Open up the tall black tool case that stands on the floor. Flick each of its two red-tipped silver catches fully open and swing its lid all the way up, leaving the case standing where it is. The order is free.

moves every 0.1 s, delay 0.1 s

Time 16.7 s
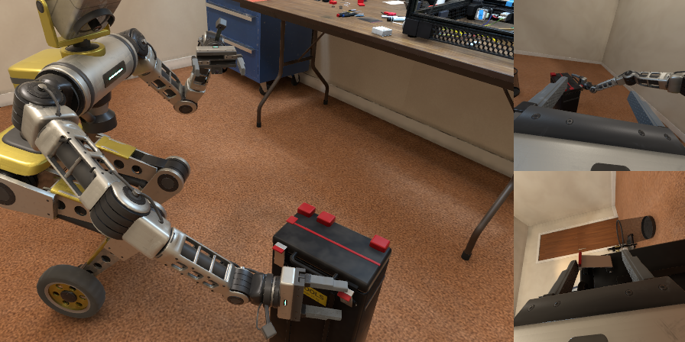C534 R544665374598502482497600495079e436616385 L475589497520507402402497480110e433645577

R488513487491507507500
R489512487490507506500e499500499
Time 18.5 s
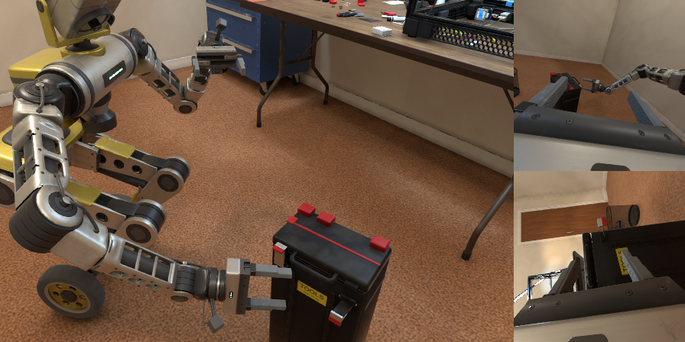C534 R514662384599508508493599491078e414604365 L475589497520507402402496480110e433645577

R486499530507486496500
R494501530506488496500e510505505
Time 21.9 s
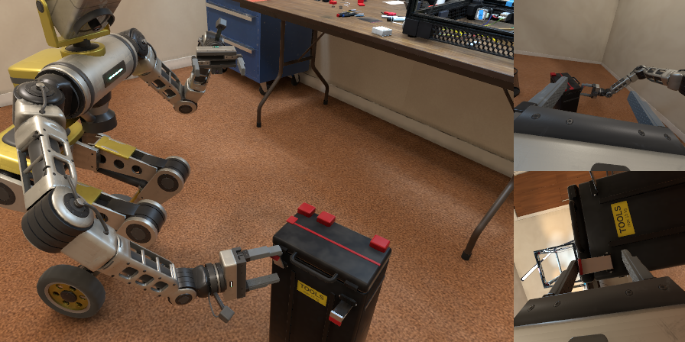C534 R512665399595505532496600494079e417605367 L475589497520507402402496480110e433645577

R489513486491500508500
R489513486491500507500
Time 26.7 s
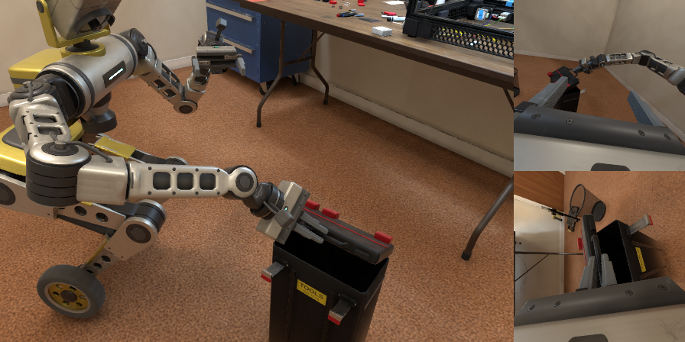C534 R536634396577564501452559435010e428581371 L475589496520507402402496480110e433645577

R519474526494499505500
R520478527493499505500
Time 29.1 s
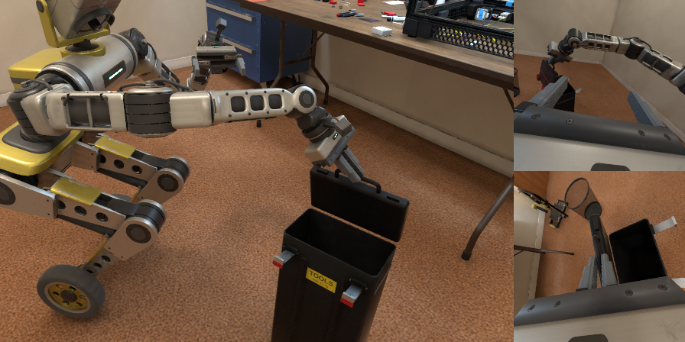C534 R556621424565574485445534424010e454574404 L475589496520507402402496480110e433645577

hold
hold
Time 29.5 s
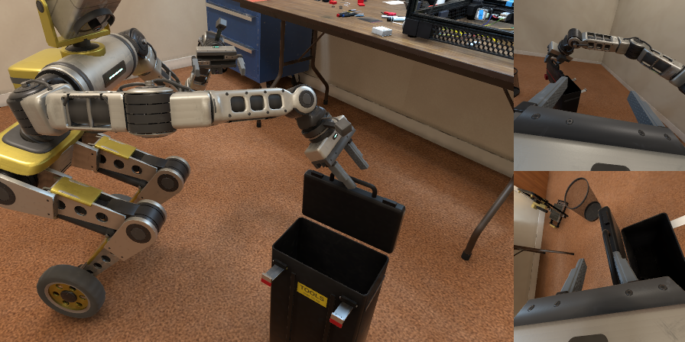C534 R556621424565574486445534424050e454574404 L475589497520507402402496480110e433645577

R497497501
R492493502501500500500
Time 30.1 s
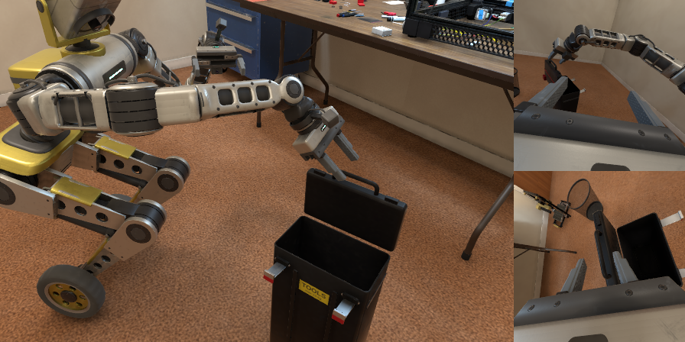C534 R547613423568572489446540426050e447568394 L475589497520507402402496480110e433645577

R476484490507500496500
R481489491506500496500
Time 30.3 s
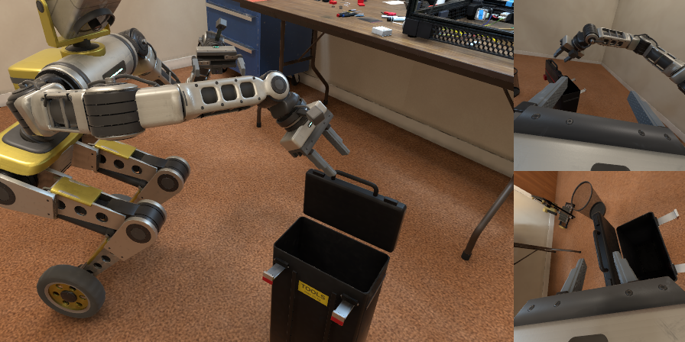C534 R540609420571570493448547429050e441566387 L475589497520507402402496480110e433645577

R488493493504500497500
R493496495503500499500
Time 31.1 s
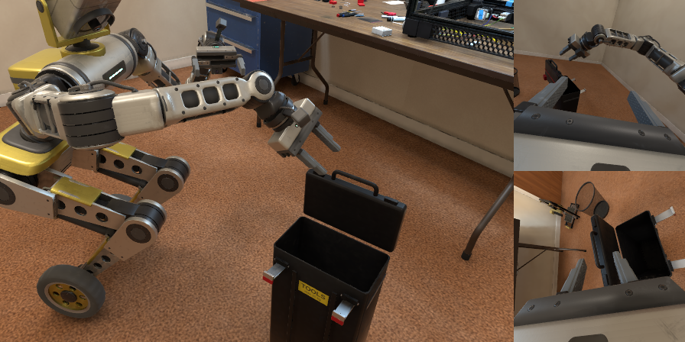C534 R540609419572569494448548429050e438567383 L475589496520507402402496480110e433645577

R517511507495500503500
R520514507495500503500
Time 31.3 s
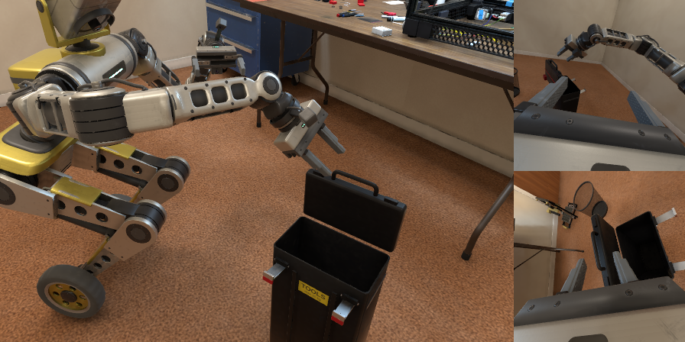C534 R543611421570571492447545428050e442567388 L475589497520507402402496480110e433645577

R521515506495500503500
R520514506496500503500
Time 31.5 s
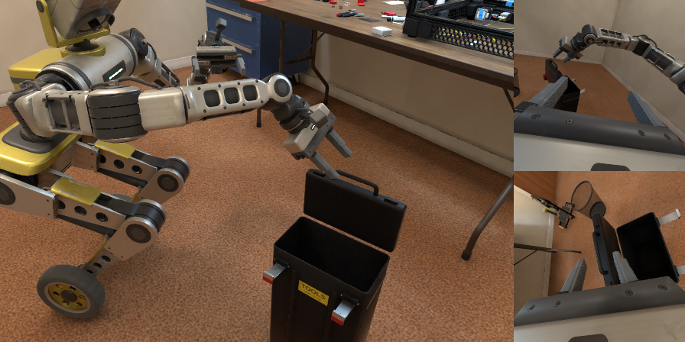C534 R548614422569572490446541426050e447569393 L475589496520507402402496480110e433645577

R519513506497500502500
R518512506498500501500
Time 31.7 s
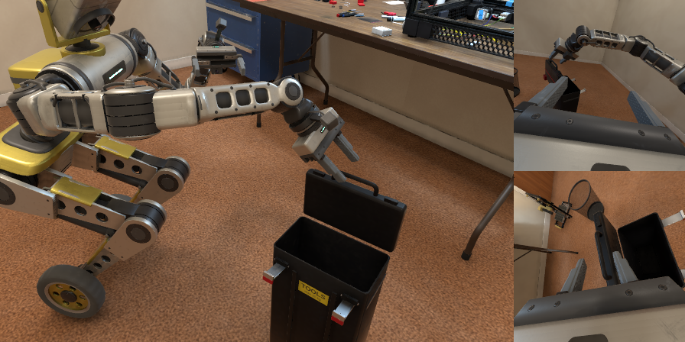C534 R552617423567573488445538425050e450571398 L475589497520507402402496480110e433645577

R516510506498500501500
R513506507498500501500
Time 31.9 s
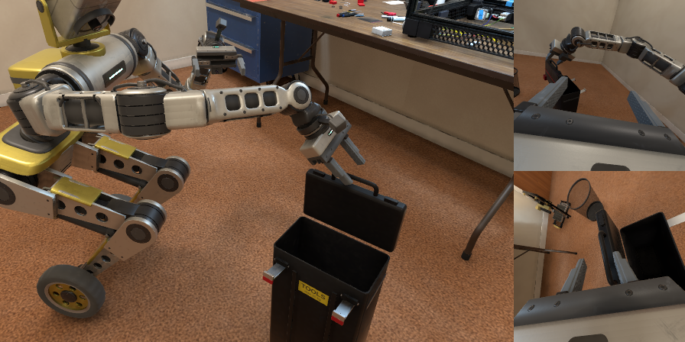C534 R556620425566574487445536425050e453573403 L475589497520507402402496480110e433645577

R510503508
R508501507499500500500
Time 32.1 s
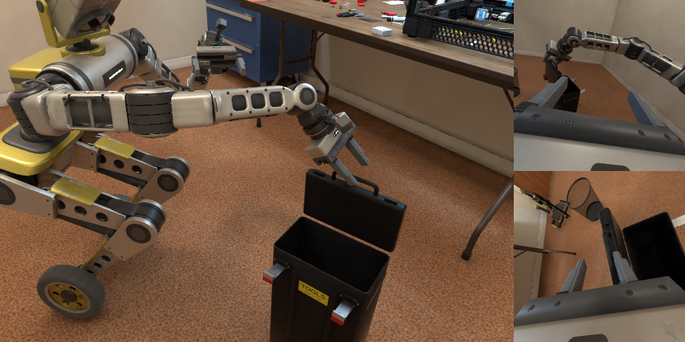C534 R558620426566574486445535424050e455574407 L475589497520507402402496480110e433645577

R506501506499500500500
R504500505499500500500
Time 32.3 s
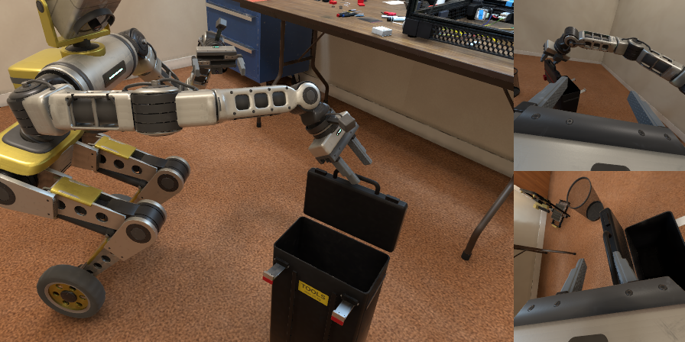C534 R559621428566574485445534424050e456575409 L475589497520507402402496480110e433645577

R502500503
hold
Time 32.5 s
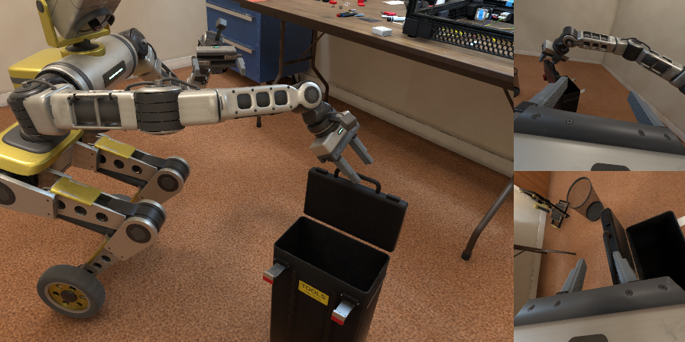C534 R560621428566574485445534424050e456575410 L475589497520507402402496480110e433645577

R501500501500500500500
hold
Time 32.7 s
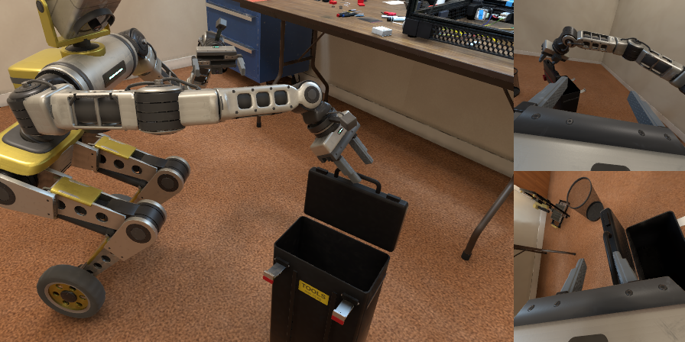C534 R560621428566574485445534424050e456575410 L475589497520507402402496480110e433645577

hold
R500499500
R499499499
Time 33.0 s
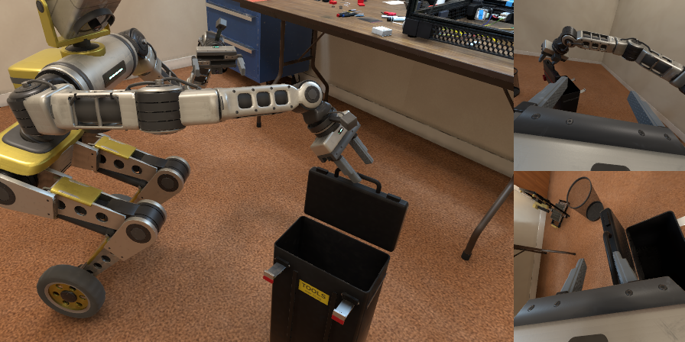C534 R560621428565574485444534424050e457575411 L475589497520507402402496480110e433645577

R497499498
R496498497
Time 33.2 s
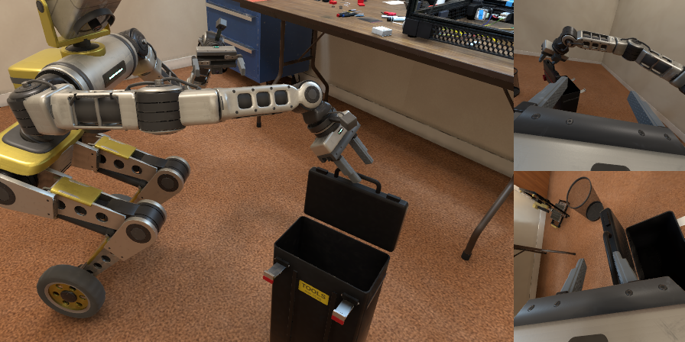C534 R559621428565574485444534424050e456575409 L475589496520507402402496480110e433645577

R494495497
R490493497501500500500
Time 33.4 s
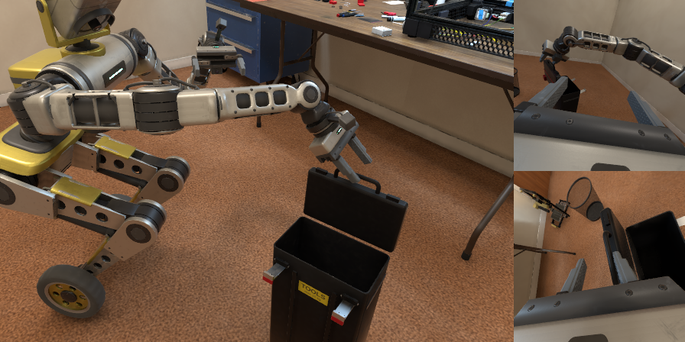C534 R558620427566574485445534424050e455574408 L475589497520507402402496480110e433645577

R483488497502500499500e488486479
R476483495503500498500e482481472
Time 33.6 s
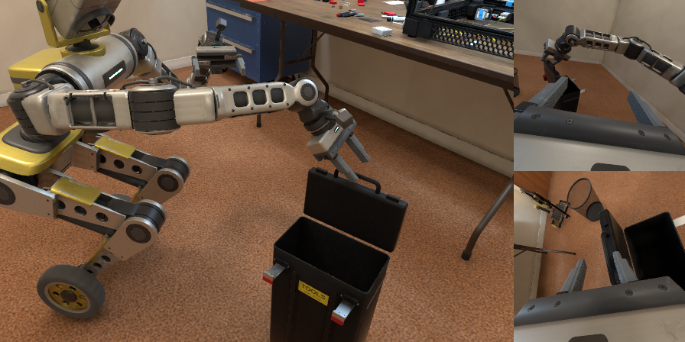C534 R556618427566574486445535424050e453571403 L475589496520507402402496480110e433645577

R473482492505500496500
R473484490506500496500
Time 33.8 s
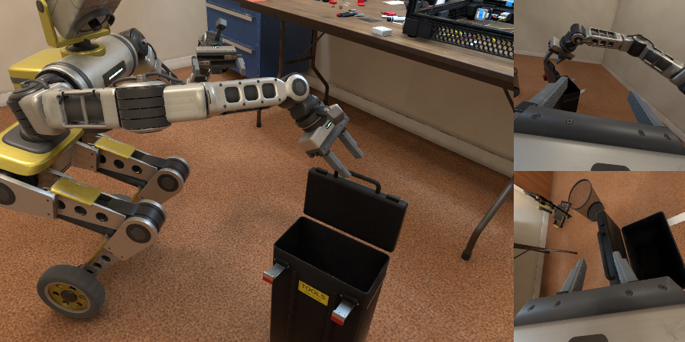C534 R548613425569572489446540426050e448567396 L475589497520507402402496480110e433645577

R477487490507500496500
R482490491506500496500
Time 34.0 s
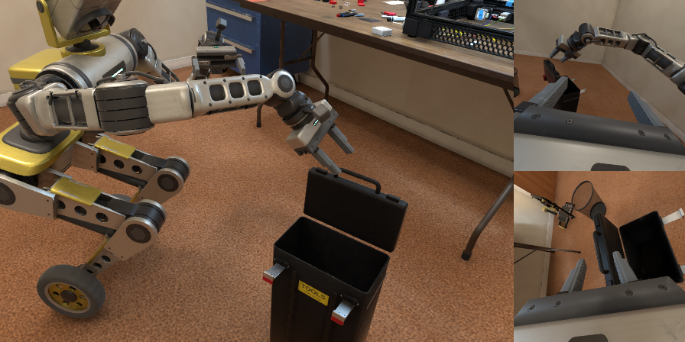C534 R544610423570571491447544427050e443566389 L475589497520507402402496480110e433645577

R488495493504500497500
R493497496503500498500
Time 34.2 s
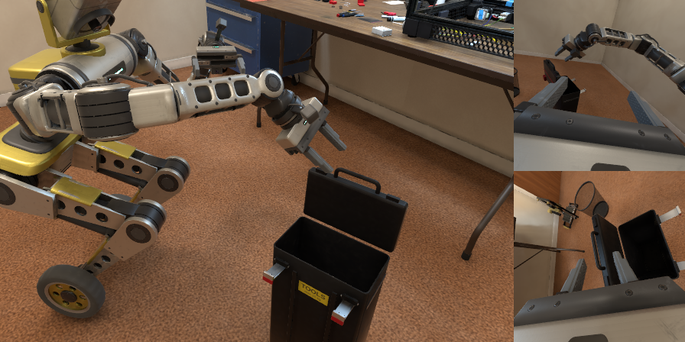C534 R540608421573568495449549429050e440566385 L475589497520507402402496480110e433645577

R497498498
hold
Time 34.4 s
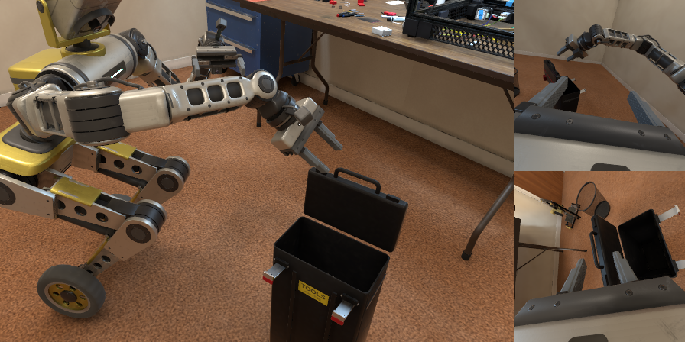C534 R539608421573568496449550430050e438566384 L475589496520507402402496480110e433645577

hold
hold
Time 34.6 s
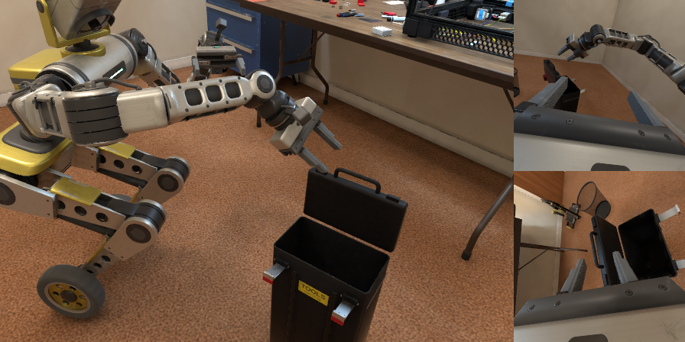C534 R539608421573568496449550430050e438566384 L475589496520507402402496480110e433645577

hold
hold
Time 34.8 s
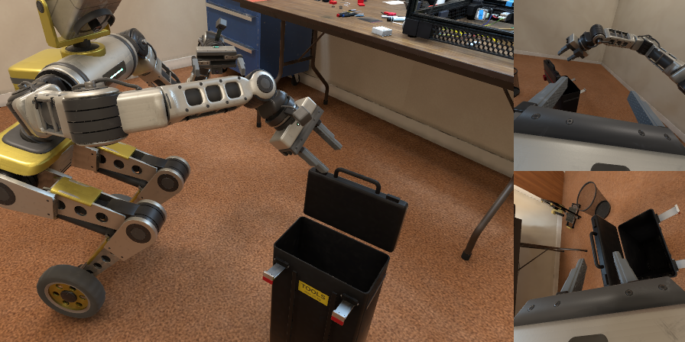C534 R539608421573568496449550430050e438566384 L475589496520507402402496480110e433645577

hold
hold
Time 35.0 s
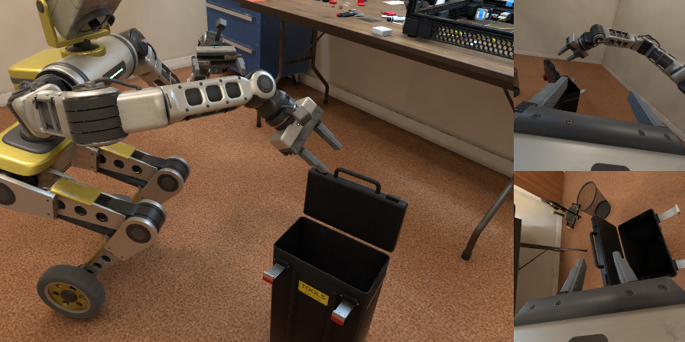C534 R539608421573568496449550430050e439566384 L475589496520507402402496480110e433645577

hold
hold
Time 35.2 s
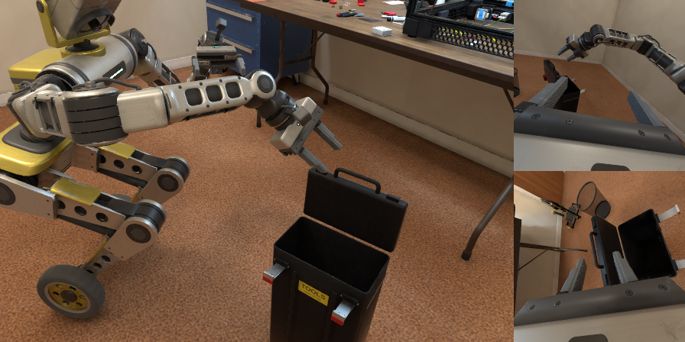C534 R539608421573568496449550430050e439566384 L475589496520507402402496480110e434645577

done
